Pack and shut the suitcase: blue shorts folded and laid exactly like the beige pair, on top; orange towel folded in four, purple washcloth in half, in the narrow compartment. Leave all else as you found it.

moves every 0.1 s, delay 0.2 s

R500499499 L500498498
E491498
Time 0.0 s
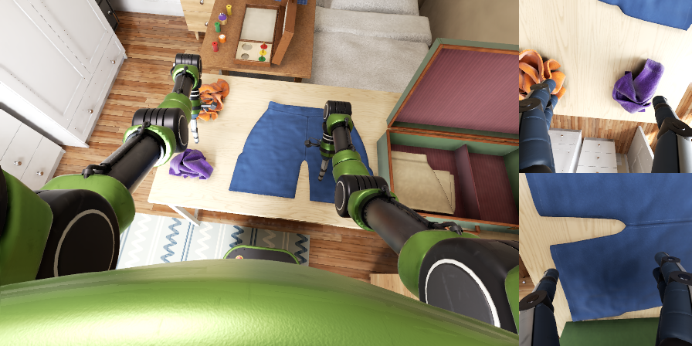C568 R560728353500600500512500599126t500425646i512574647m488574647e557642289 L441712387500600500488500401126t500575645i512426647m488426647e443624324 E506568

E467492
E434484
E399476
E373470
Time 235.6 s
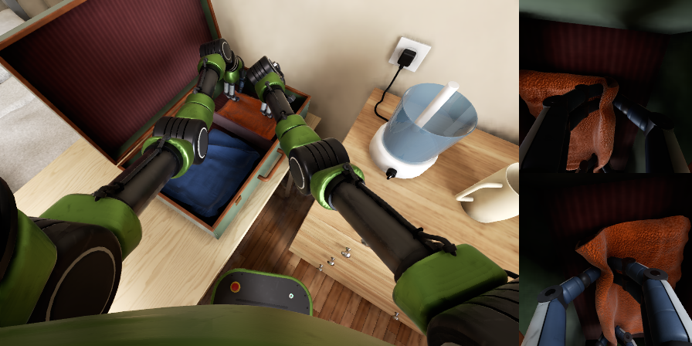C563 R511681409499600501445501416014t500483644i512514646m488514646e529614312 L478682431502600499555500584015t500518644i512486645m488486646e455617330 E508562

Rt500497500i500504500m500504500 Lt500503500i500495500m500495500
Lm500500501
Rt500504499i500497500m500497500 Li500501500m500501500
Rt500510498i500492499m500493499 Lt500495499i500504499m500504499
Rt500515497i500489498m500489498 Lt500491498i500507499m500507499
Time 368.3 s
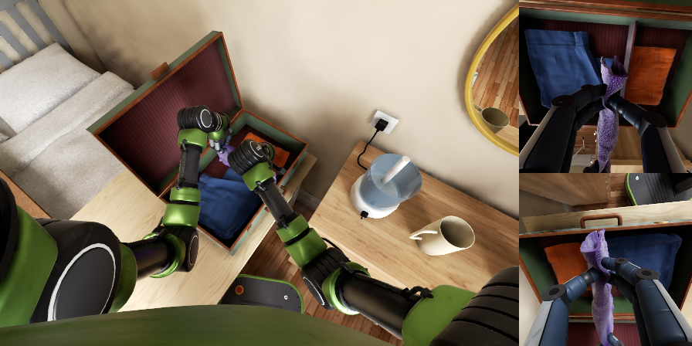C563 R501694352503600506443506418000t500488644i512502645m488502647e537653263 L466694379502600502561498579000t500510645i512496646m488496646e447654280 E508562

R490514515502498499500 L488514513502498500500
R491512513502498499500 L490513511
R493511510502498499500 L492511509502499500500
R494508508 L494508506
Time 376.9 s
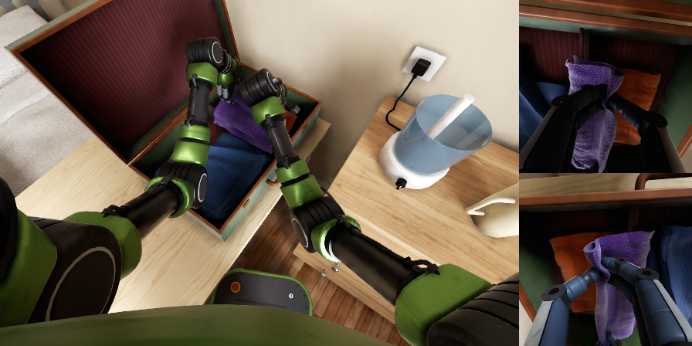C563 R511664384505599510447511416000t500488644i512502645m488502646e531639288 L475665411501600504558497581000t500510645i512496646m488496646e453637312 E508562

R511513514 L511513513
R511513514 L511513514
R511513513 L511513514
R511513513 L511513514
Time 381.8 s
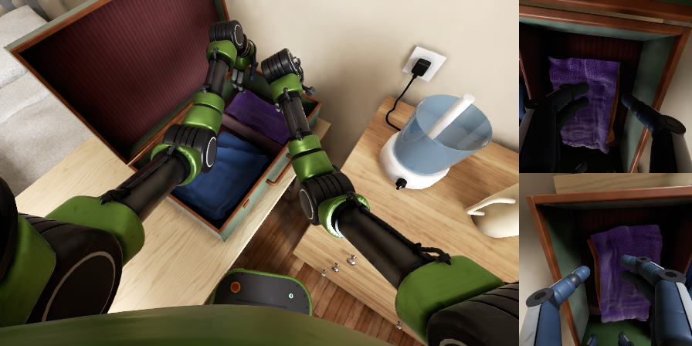C563 R524663402505599510447511416042t500470645i512529646m488529646e535630300 L487663428501600504558496581044t500531645i512470647m488470647e460620327 E508562

R492471486 L491471486
R493475487 L492474488
R494480489 L494480490
R496486492 L496486492
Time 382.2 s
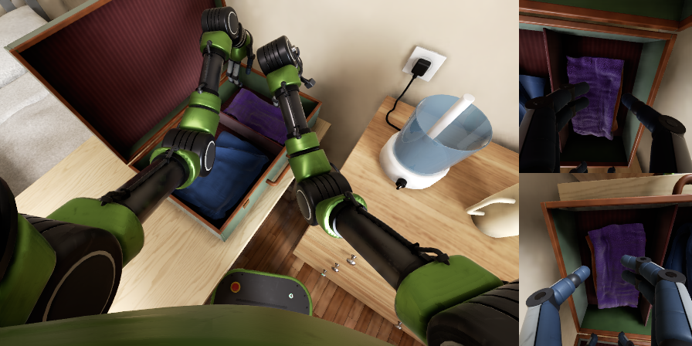C563 R521652398505599510447511416042t500470645i512529646m488529646e534630300 L485652424501600504558496581044t500531645i512470647m488470647e459622326 E508562

R498492495 L498492495
hold
hold
hold
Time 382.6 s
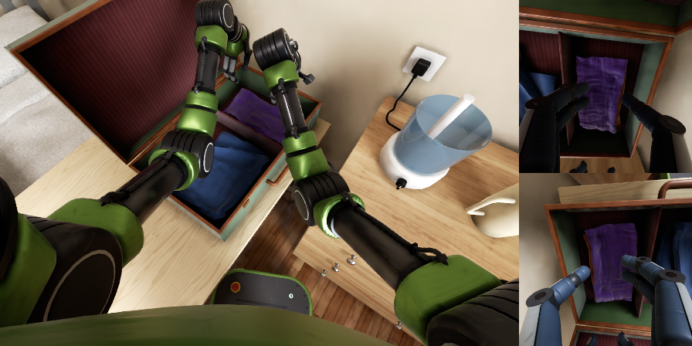C563 R519647395505599510447511416042t500470645i512529646m488529646e532630300 L483647422501600504558496581044t500531645i512470647m488470647e458623325 E508562

hold
R500497499 L501497498
R500492499e500491502 L501491498e500491502
R500484499e500483502 L501484498e500483502
R501476499e500475502 L500476499e500475502
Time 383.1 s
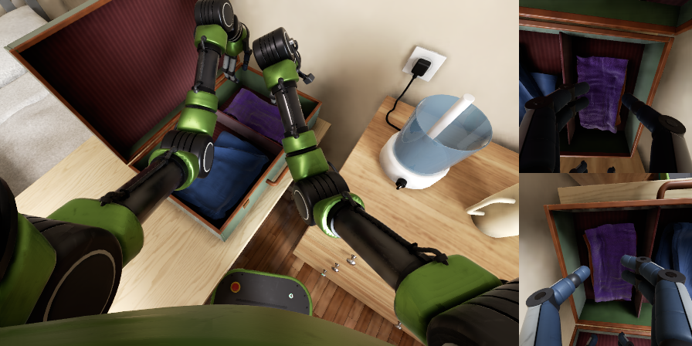C563 R519647395505599510447511416042t500470645i512529646m488529646e532630300 L483647421501600504558496581044t500531645i512470647m488470647e458623325 E508562

R501470498e500472502 L500471499e500471502
R501467498e500470503 L500467498e500469503
R501467499e500469503 L501466499e500469503
R501469499e500470503 L501469499e500469503
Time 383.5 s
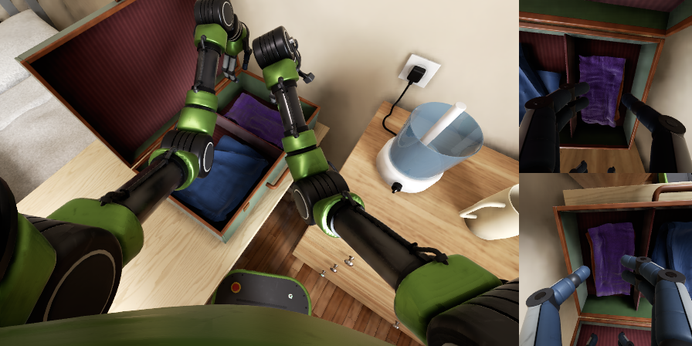C563 R519646395505599510447511416042t500470645i512529646m488529646e532630300 L483646421501600504558496581044t500531645i512470647m488470647e458624325 E508562

R501471499e500471502 L501471499e500470502
R501472499e500471502 L500472498e500471502
R500472499e500471502 L500472498e500471502
R500474498e500472501 L500473498e500472501
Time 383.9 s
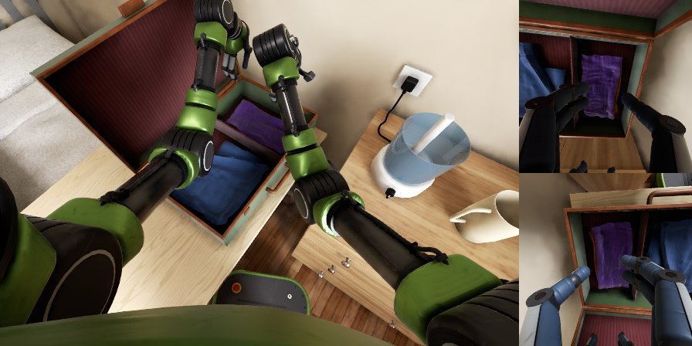C563 R519645395505599510447511416042t500470645i512529646m488529646e532630301 L483645421501600504558496581044t500531645i512470647m488470647e458623326 E508562

R500472498e500472502 L501472499e500471502
R501474498e500473501 L501474499e500472502
R501473499e500472502 L501473499e500472502
R501474499e500472502 L501474498e500472501
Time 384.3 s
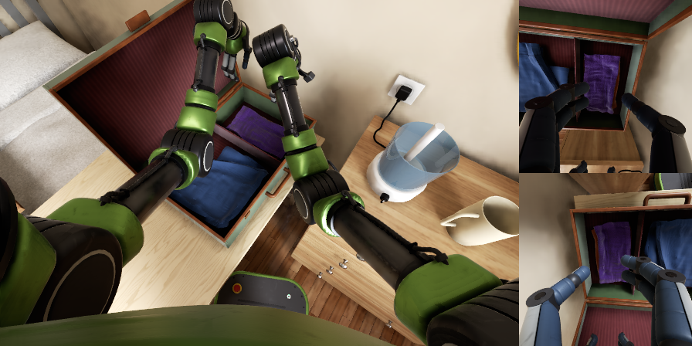C563 R519645395505599510447511416042t500470645i512529646m488529646e532629300 L483645421501600504558496581044t500531645i512470647m488470647e458622325 E508562

R501474499e500472502 L500473498e500471501
R501473499e500471502 L500473498e500471501
R501475498e500472501 L500475498e500471501
R500480498e501475500 L501480499e500474500
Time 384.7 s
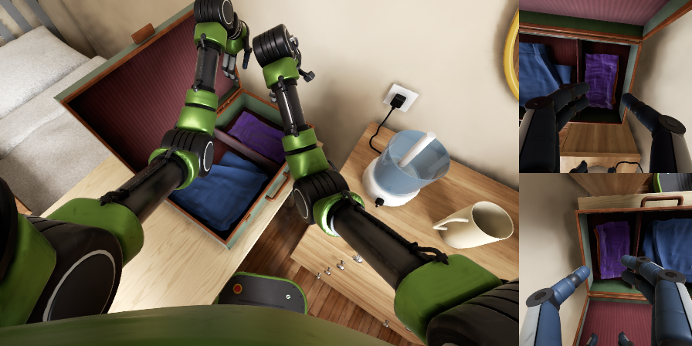C563 R519645395505599510447511416042t500470645i512529646m488529646e532629300 L483645421501600504558496581044t500531645i512470647m488470647e458622325 E508562

R500488498 L501488499
hold
hold
hold
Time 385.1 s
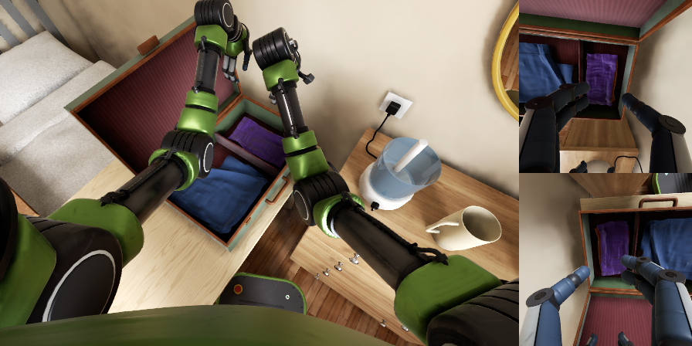C563 R519647395505599510447511416042t500470645i512529646m488529646e532630300 L483647421501600504558496581044t500531645i512470647m488470647e458623325 E508562

R501498499
hold
hold
R504495497501501501500 L500497497501501501500t500499500i500501500m500501500
R508492495501502502500 L499497497501503503500
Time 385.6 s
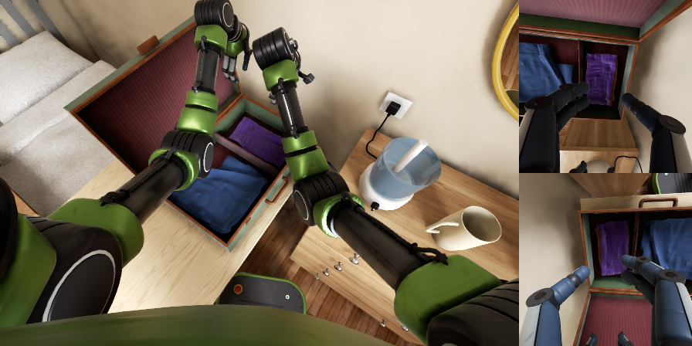C563 R519647395505599510447511416042t500470645i512529646m488529646e532630300 L483647421501600504558496581044t500531645i512470647m488470647e458623325 E508562

R514487493502503503500 L497496497502506505500
R519483491503503505500 L496494497503509507500
R524479488504504506500 L495492497505511510500
R529475486505505507500 L494490496506513512500
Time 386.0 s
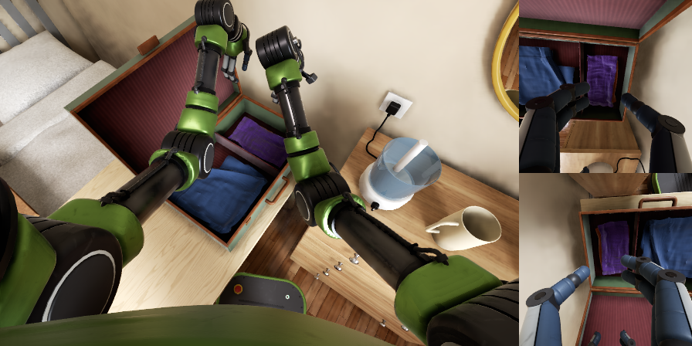C563 R521645394503599511446511417042t500470645i512529646m488529646e533630300 L482646421498600505561497580042t500530646i512471647m488471647e458623325 E508562

R532474484506506508500 L493489496506515514500
R534474483506507508500 L493488496506516514500
R534476482506507509500 L493488497506517514500
R534477482506507509500 L492487497506517515500
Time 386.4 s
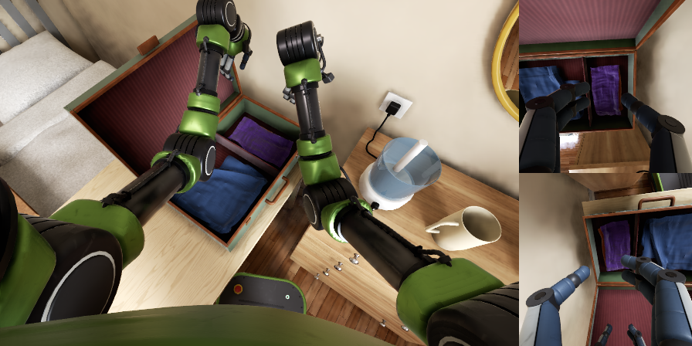C563 R529637390496599517440511421042t500470645i512529646m488529646e538633298 L480644421487598512571501570042t500530646i512471647m488471647e459624324 E508562

R533479481505506509500 L492486498506517515500
R533481481505506508500 L492485498506518515500
R533483480505506507500 L492484498507518515500
R532485480505506507500 L492483499507518515500
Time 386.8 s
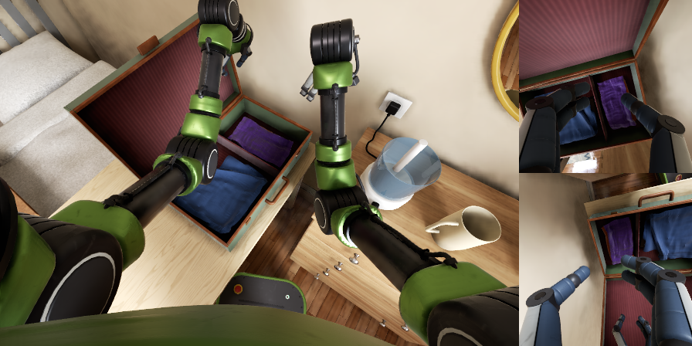C563 R539630386489596524434511426042t500470645i512529646m488529646e545636295 L477640420475594522582508557042t500530646i512471647m488471647e460626322 E508562

R531487480505505506500 L492482499507517514500
R530488480505503505500 L492482500506517514500
R530490480505503505500 L492482500506518514500
R529490481505503504500 L491481501506518514500
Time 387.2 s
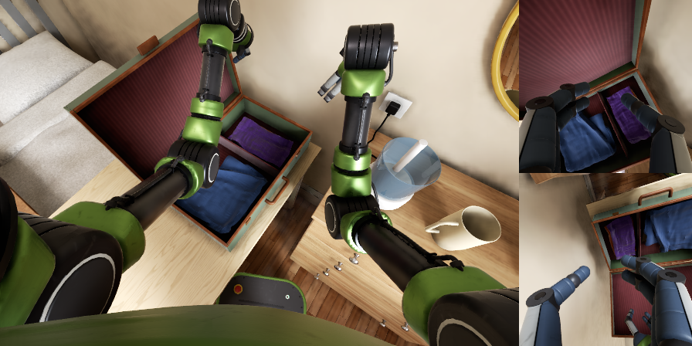C563 R551624379482593532427509432042t500470645i512529646m488529646e551639293 L474634421465586537590521538042t500530646i512471647m488471647e460627321 E508562

R529491481504503504500 L491481501507518514500
R528491481504502504500 L490480501507518514500
R527492482504502504500 L490480501507518514500
R526492482504502504500 L490480501506518514500
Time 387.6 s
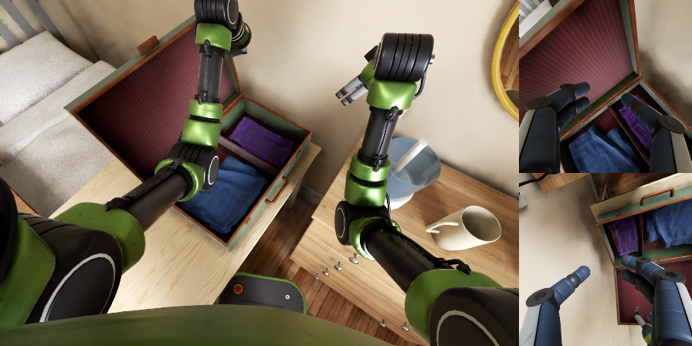C563 R561621373478590538425509435042t500470645i512529646m488529646e557642289 L471628422461576551592533520042t500530646i512471647m488471647e460628320 E508562

R525494483504502504500 L489480502507518514500
R524494483503502503500 L489480502507518514500
R522495484503502503500 L488480503507518514500
R521495485503502503500 L487480502507518514500
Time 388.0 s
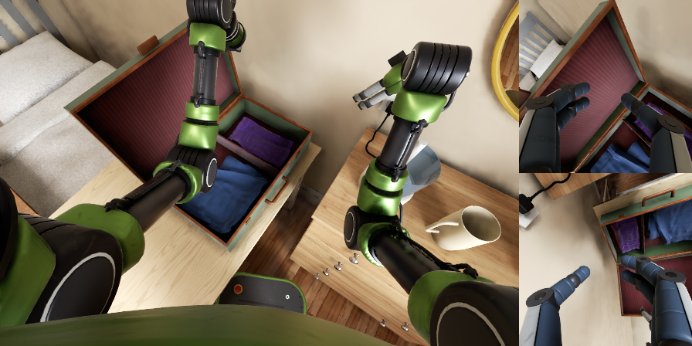C563 R570619367475587542423508437042t500470645i512529646m488529646e562644286 L467621423462565565588547504042t500530646i512471647m488471647e459629319 E508562

R519497486503502503500 L486480503507518513500
R518497487503502503500 L486479502507518513500
R516497488503502502500 L485479502508518513500
R515497488502501502500 L484479502508518513500
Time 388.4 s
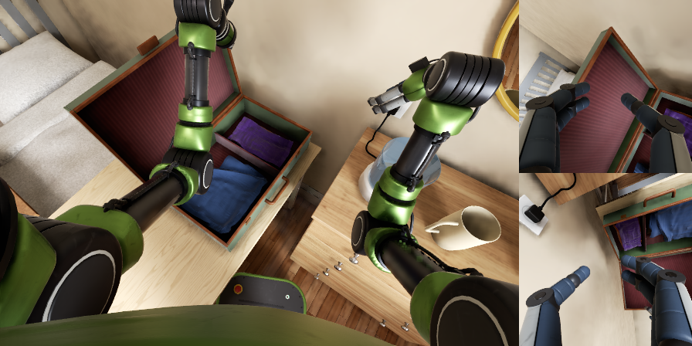C563 R577617362473584546421508439042t500470645i512529646m488529646e566645282 L463614425468553578579561491042t500530646i512471647m488471647e456631319 E508562

R513498489502501502500 L483480502508518514500
R512499491 L483480501508518514500
R510499492502501501500 L483481500508518514500
R508499494501501501500 L483482500508517513500
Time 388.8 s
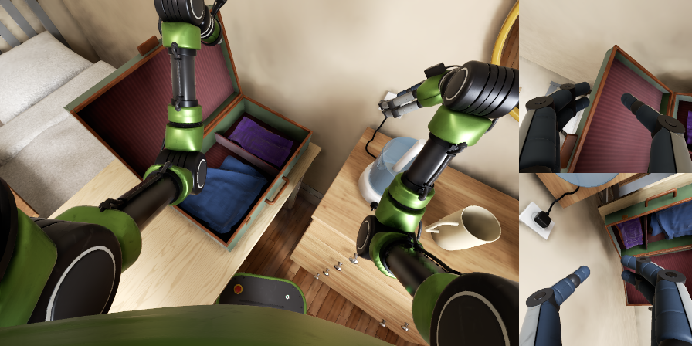C563 R582616359471582549420507441042t500470645i512529646m488529646e569646279 L459607426478542588565573481042t500530646i512471647m488471647e452631319 E508562

R504499495 L488487499505512509500
L493493499
L498497499
hold
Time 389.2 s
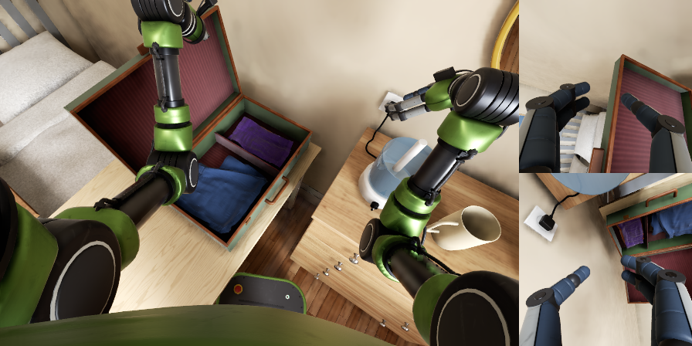C563 R585616357470581550419507442042t500470645i512529646m488529646e571647278 L454601427491531595549584477042t500530646i512471647m488471647e447632319 E508562

hold
hold
hold
L499499498501500500500
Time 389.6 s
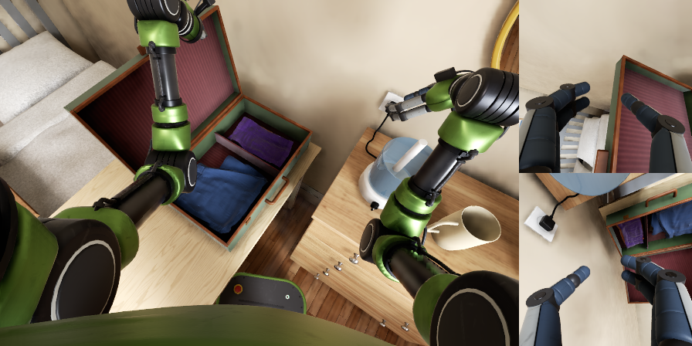C563 R585616357470581550419507442042t500470645i512529646m488529646e571647278 L453601427492531595548585477042t500530646i512471647m488471647e447631319 E508562

R499499499 L498499499
hold
L498499499
hold
hold
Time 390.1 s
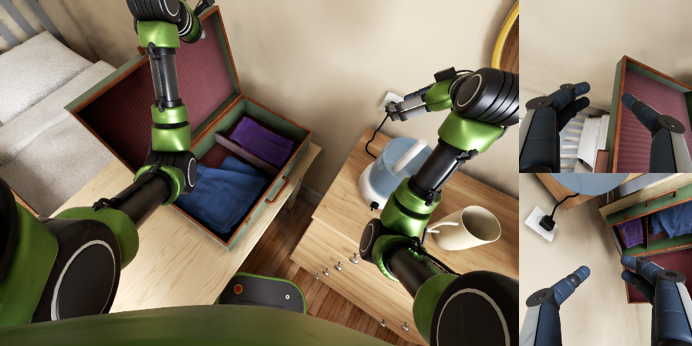C563 R585616357470581550419507442042t500470645i512529646m488529646e571647278 L453601427492530595548585477042t500530646i512471647m488471647e447632319 E508562

hold
R501499498501500500500 L494494498502506505500
R501499497 L487488498505511509500
R501499497 L481484497508516513500
L480483497509517514500
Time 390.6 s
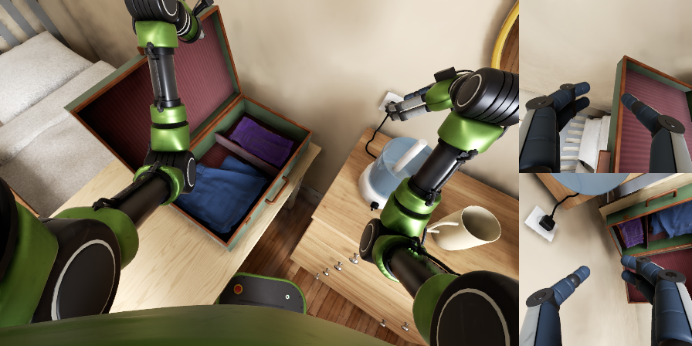C563 R585616357470581551419507442042t500470645i512529646m488529646e571647278 L452600427494529596545586477042t500530646i512471647m488471647e446632319 E508562

L480484496508517515500
L480485496508516515500
L480486495508516515500
L480488494508516516500
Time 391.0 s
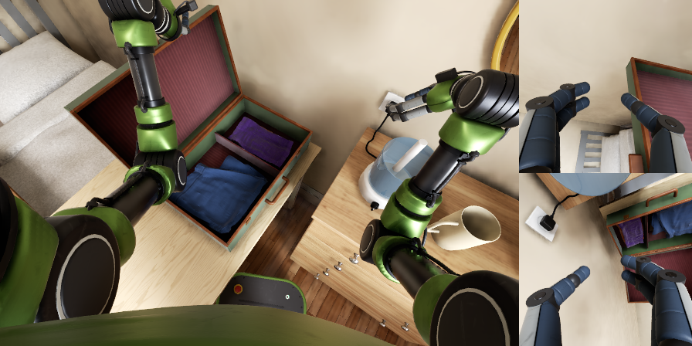C563 R586616356470581551419507442042t500470645i512529646m488529646e571647277 L446594427509520598526594478042t500530646i512471647m488471647e441631319 E508562

L480488493508517516500
L480490493507516516500
L480491493507516516500
L481493492507516516500
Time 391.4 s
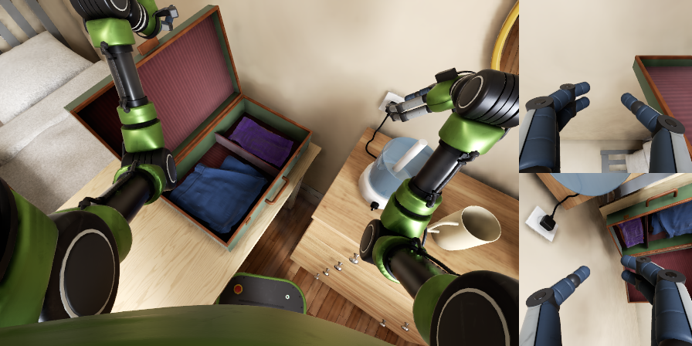C563 R586616356470581551419507442042t500470645i512529646m488529646e571647277 L440590425525514596504599485042t500530646i512471647m488471647e435631319 E508562

L482495492506516517500
L482497491506516517500
L483499491505515518500
L483500491505515518500
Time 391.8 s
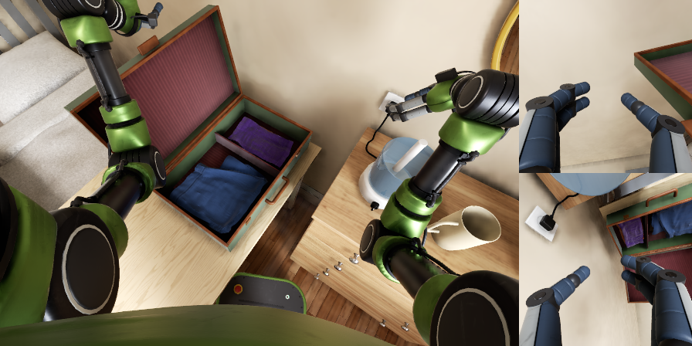C563 R586616356470581551419507442042t500470645i512529646m488529646e571647277 L434588423540513591483598494042t500530646i512471647m488471647e428629319 E508562

L483502492504515518500
L484503492504516517500
L484505491503516517500
L484507491502516518500
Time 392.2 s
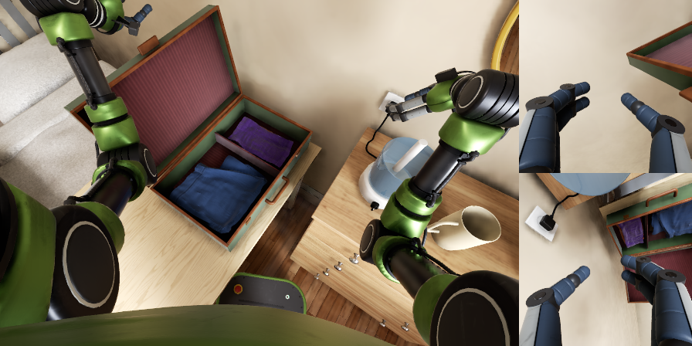C563 R586616356470581551419507442042t500470645i512529646m488529646e571647277 L428589421553517583463593504042t500530646i512471647m488471647e423628319 E508562

L484508491502515518500
L485509491501516518500
L485510491501516518500
L485511491500516518500
